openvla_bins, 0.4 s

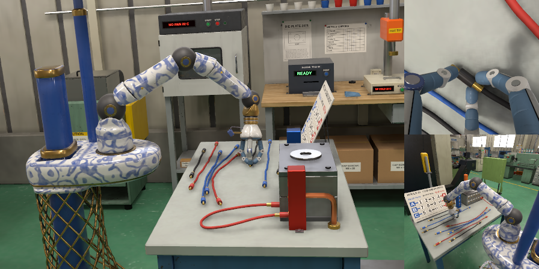R 198 108 2157, 0 100 -2, 19 2 98, 23, tips 0 -29 146, 12 7 144, -12 8 144. Base. Camera 1525, -6 -96 -26

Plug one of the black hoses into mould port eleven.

128 127 129 102 128 134 14 128 128 128 128 127 129 128 128 129 128 128 128
